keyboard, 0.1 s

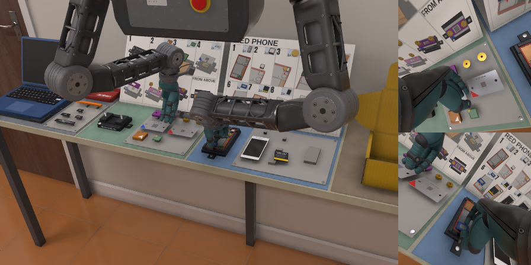R -3 729 1063, -3 100 -1, 40 2 92, 7, tips 18 31 107, 18 61 108, 6 45 62, -10 43 56. L -157 689 1183, -25 77 -59, -6 -62 -79, 15, tips 15 -32 124, 21 -62 126, 4 -62 125, -12 -63 122. Camera 743, -4 54 84, 100 7 0

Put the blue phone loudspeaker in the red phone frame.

R> x7
